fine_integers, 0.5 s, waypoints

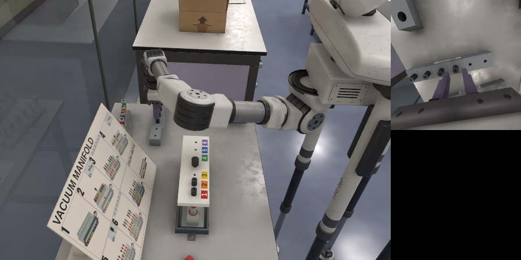R 707 -199 81, 0 0 -100, 0 100 0, 28. Base. Camera 559 793 827, 0 -77 -64, -100 -3 3
70742,-19853,8061,-58,31388,-13,2838,0,0,0

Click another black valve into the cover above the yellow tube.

70730,-19871,5088,-49,31368,-50,2838,-17,5,0
